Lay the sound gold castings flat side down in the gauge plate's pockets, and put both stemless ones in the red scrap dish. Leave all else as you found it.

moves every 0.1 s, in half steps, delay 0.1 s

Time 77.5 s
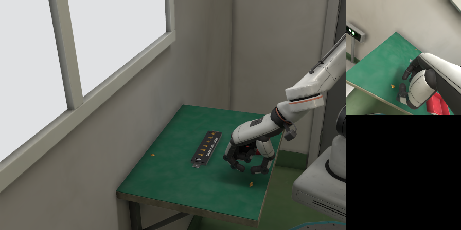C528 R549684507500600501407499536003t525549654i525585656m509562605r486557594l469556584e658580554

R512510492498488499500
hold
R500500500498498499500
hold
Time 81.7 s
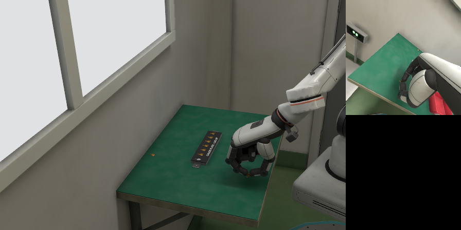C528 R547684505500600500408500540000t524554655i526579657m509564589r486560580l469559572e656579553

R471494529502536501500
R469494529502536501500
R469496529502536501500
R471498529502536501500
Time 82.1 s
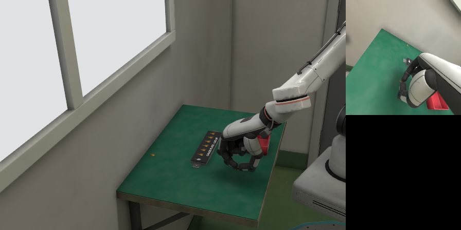C528 R541682511500600499422500563000t524554655i526579657m509564589r486560580l469559572e649578547

R471498529502536501500
R470498527502536501500
R469500529501536498500
R471500529501536498500
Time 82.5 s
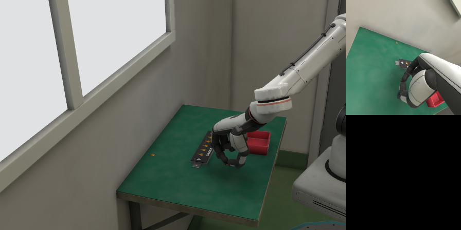C528 R534682517500600500442500582000t524554655i526579657m509564589r486560580l469559572e639578541

R471500529502536501500
R472500527502534501500
R472502527502534501500
R471502529502536501500
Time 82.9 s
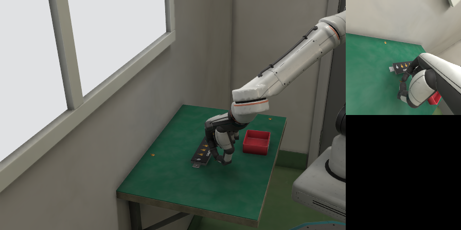C528 R528682523500600500466500594000t524554655i526579657m509564589r486560580l469559572e628579536

R471504529500536500500
R471506529500536500500
R472506527502534501500
R472508526502530501500
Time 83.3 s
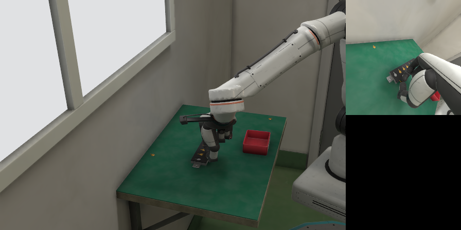C528 R521683529500600499493501600000t524554655i526579657m509564589r486560580l469559572e617582533

R478508522500526500500
R484510517500520500500
R492510510502512501500
R498506506
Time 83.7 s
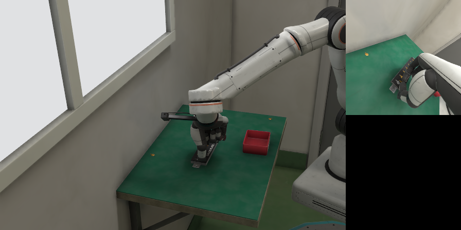C528 R516685533500600500514500599000t524554655i526579657m509564589r486560580l469559572e607585531

R499500502
hold
hold
R500506500
R497514501497502501500
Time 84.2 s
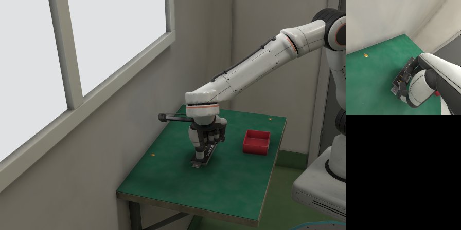C528 R515686534500600500516500599000t524554655i526579657m509564589r486560580l469559572e606586531

R499512502
R502506501
hold
hold
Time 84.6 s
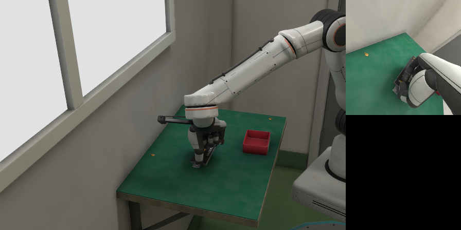C528 R514688534500600499517501599000t524553655i526579657m509564589r486560580l469559572e605586531

hold
Rt500503499i500498499
Rt500500499i500499500
Rt500499500i500501500
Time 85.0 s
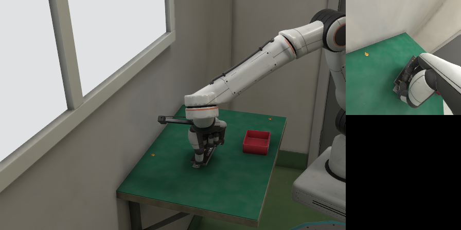C528 R515688534500600499517501599000t524553655i526578657m509564589r486560580l469559572e605586531

Rt500498500i500502500
Rt500497500i499503500
Rt500496500i499504500
Ri499505500
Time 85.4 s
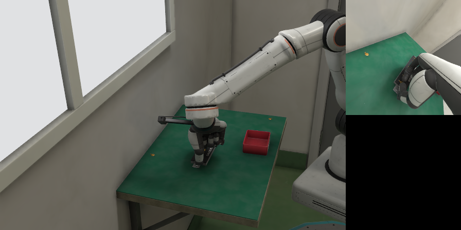C528 R515689534500600499517501599000t524551655i526580656m509564589r486560580l469559572e605586531

Ri499505500
Ri499504501
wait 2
Ri500501501
Rr501500500l499500500
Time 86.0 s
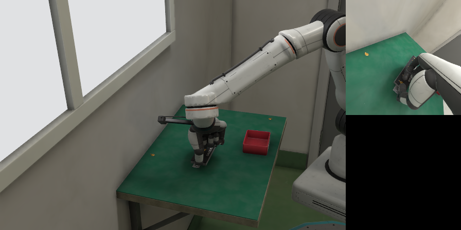C528 R515688534500600499517501599005t524548655i525585657m509564589r487560580l468559572e605586531

Ri500500501
hold
R501496503r499500500l501500500
R501488503l501500500
R490478504500498500500m500500501r499500501l501500501
R472472510500496504500i500500499m500499507r500497504l501498505
R449476518501494507500m500497510r500498509l501498504
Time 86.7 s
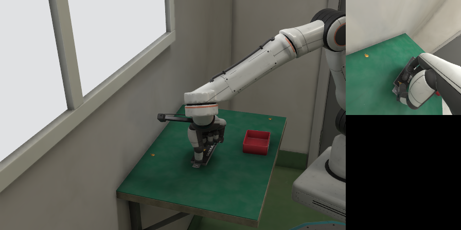C528 R514686534499600499516501599005t524548655i525585657m509564589r486560580l468559572e605586531

R427482527502490512500m500498511r500499506l501497507
R414492532501488513500m500500508r500499504l500500505
R410498535500488515500i500499500r500500503l500500504
R416504533500490515500m500500503l501500502
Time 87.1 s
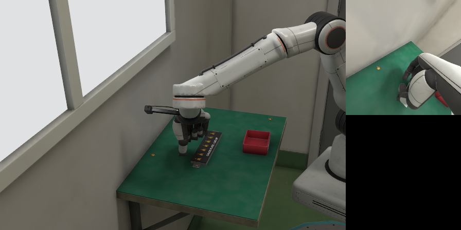C528 R498682539493600500510501600004t524548655i525585656m509561601r486558587l469556580e600589532

R426508528501490513500m500500503r500500503l501500502
R444514523502492512500r500500503l501500502
R467516513501494509500r500500503l500500502
R484512507r500500503
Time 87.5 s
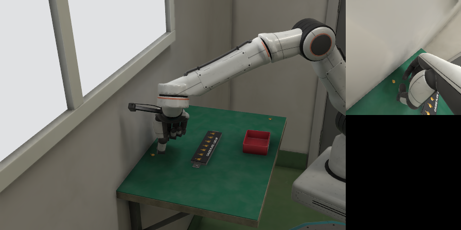C528 R482684545486599500503500600003t524549655i525585657m509561605r486557591l469557583e592593533

R495504502l500499501
Rl501499501
hold
hold
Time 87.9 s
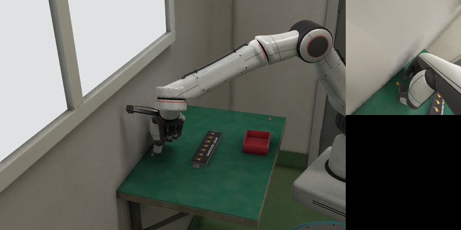C528 R479686546483599500501500600003t524549655i525585657m509562605r486557594l469556584e591594533

R496506500501500503500
R489516500
R489520500
R496518500
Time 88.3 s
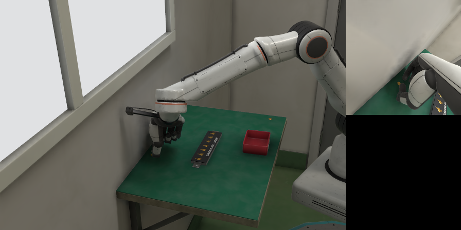C528 R478688546482598500501500600003t524549655i525585657m509562605r486557594l470556585e590595532

R499514502499500502500
R502510501
R504504501
R504502500
